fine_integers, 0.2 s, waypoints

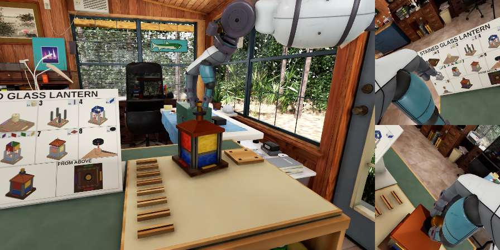R 796 -360 221, -1 0 -100, 100 9 -1, 19, tips 21 38 153, 34 77 154, 9 77 154. L 739 171 348, 0 0 -100, -100 0 0, 119, tips 22 14 152, 30 -130 154, 6 -130 154. Base. Camera 319 20 311, 79 -55 -26, -57 -82 0
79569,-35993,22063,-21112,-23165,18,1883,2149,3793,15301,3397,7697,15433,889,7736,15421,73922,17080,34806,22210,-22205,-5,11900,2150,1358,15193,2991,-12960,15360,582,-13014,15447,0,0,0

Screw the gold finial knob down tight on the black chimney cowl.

79657,-35967,21968,-24903,-19146,83,415,2238,4954,15010,3304,7257,15307,867,7150,15215,73952,17099,34755,22213,-22208,-4,11900,2150,1358,15193,2991,-12960,15360,582,-13014,15447,-4,2,-3
